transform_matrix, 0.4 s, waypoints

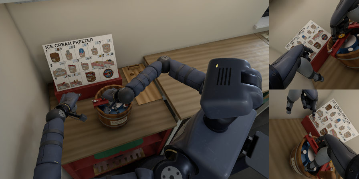R 508 48 259, 6 -7 -100, 100 -1 6, 69, tips 15 -11 123, 15 104 124, 6 44 74, -10 40 66, -21 39 60. L 621 171 285, 24 -26 -94, -51 78 -35, 67, tips 15 10 123, 15 -100 125, 6 -44 74, -9 -40 66, -21 -39 60. Base. Camera 101 396 1063, 36 -51 -78, -76 -64 6
right matrix: 0.018 0.998 0.056 0.508 0.997 -0.014 -0.074 0.048 -0.073 0.057 -0.996 0.259; gripper: 0.069; thumb: 0.015 -0.011 0.123; index: 0.015 0.104 0.124; middle: 0.006 0.044 0.074; ring: -0.010 0.040 0.066; little: -0.021 0.039 0.060
left matrix: -0.824 -0.514 0.239 0.621 -0.565 0.783 -0.261 0.171 -0.053 -0.350 -0.935 0.285; gripper: 0.067; thumb: 0.015 0.010 0.123; index: 0.015 -0.100 0.125; middle: 0.006 -0.044 0.074; ring: -0.009 -0.040 0.066; little: -0.021 -0.039 0.060
base: 0.000 0.000 0.000

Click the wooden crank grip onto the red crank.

right matrix: 0.043 0.999 0.034 0.576 0.998 -0.041 -0.038 -0.009 -0.036 0.035 -0.999 0.274; ring: -0.010 0.041 0.065
left matrix: -0.926 -0.352 0.135 0.587 -0.369 0.921 -0.125 0.140 -0.081 -0.166 -0.983 0.271; gripper: 0.069; index: 0.015 -0.104 0.124; middle: 0.006 -0.043 0.075; ring: -0.010 -0.040 0.066
